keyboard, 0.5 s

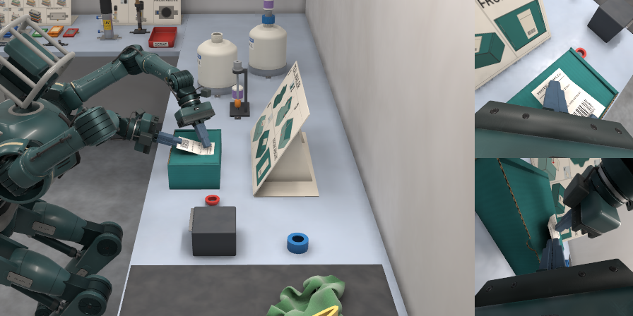R -185 869 1680, 95 30 -1, 30 -95 0, 0. L -98 877 1685, 37 76 -53, -82 0 -58, 0. Base. Camera 978, 0 48 88, 100 0 0

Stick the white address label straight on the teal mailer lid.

L> f4
